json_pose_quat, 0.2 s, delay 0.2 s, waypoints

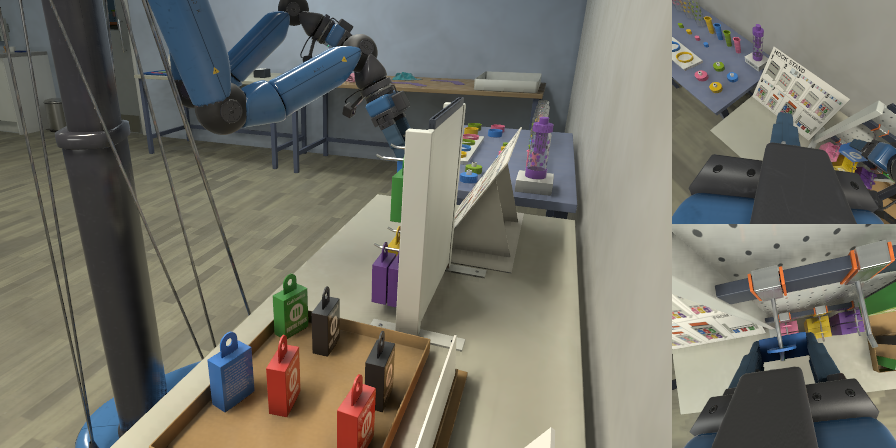R 543 -94 1037, 44 -24 -87, -50 -87 -1, 60. L 511 194 1196, 84 -4 -54, 0 -100 8, 0. Base. Camera 258 -1136 1301, 12 92 -38, 99 -13 0
{"right": {"position": [0.543, -0.094, 1.037], "rotation": [0.063, 0.933, -0.252, 0.250], "gripper": 0.060}, "left": {"position": [0.511, 0.194, 1.196], "rotation": [0.034, 0.878, 0.017, 0.478], "gripper": 0.000}, "base": [0.000, 0.000, 0.000]}

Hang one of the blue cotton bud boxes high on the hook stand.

{"right": {"position": [0.563, -0.106, 1.035], "rotation": [0.066, 0.933, -0.250, 0.249], "gripper": 0.054}, "left": {"position": [0.511, 0.194, 1.195]}, "base": [-0.001, 0.000, 0.001]}
